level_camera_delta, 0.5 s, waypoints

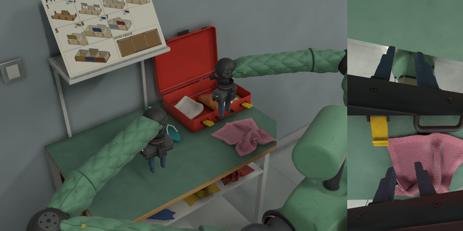R 182 1052 1496, 1 100 0, 68 -1 73, 32. L -92 1040 1142, -1 100 0, 83 1 56, 33. Camera 1978, -2 58 81, 100 3 0

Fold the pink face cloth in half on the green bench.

R494521498500514501500 L674514611500500499500
